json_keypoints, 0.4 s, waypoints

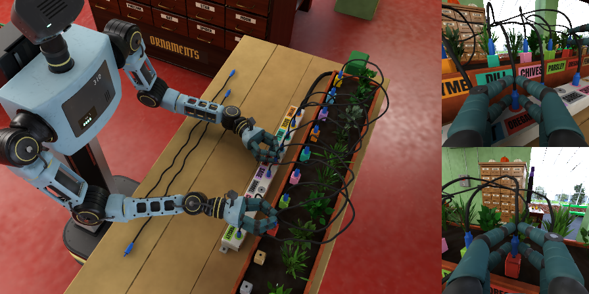R 699 -36 169, 98 21 3, 21 -98 8, 2, tips 18 -7 131, 19 11 131, -19 10 130, -19 -13 129. L 608 235 71, 91 -41 3, -40 -91 -6, 1, tips 18 7 132, 19 -10 132, -19 -12 131, -19 11 131. Base. Camera 796 -556 1202, -26 53 -81, 90 44 0
{"right": {"points": [581.3, -61.5, 165.1, 696.3, -25.7, 168.3, 700.8, -46.7, 169.9], "thumb": [18.1, -6.7, 131.4], "index": [18.6, 11.0, 131.2], "middle": [-18.6, 10.0, 129.5], "ring": [-18.6, -12.6, 129.4]}, "left": {"points": [498.9, 284.2, 67.6, 604.2, 225.8, 70.4, 612.7, 245.0, 71.6], "thumb": [18.0, 7.2, 132.0], "index": [18.6, -10.1, 131.9], "middle": [-18.6, -11.5, 131.1], "ring": [-18.6, 11.3, 130.9]}, "base": [0.0, 0.0, 0.000]}

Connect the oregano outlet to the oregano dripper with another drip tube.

{"right": {"points": [582.2, -61.6, 156.4, 697.4, -26.4, 159.1, 701.6, -46.5, 160.7], "thumb": [19.1, 16.3, 118.3], "index": [18.6, -21.8, 111.2], "middle": [-18.6, -17.0, 113.5], "ring": [-18.6, 13.5, 115.3]}, "left": {"points": [500.1, 284.0, 65.4, 605.5, 226.0, 68.2, 613.7, 244.2, 69.3], "thumb": [19.0, -16.8, 118.0], "index": [18.6, 22.9, 110.9], "middle": [-18.6, 19.5, 112.1], "ring": [-18.6, -18.7, 112.9]}, "base": [0.0, 0.3, 0.000]}
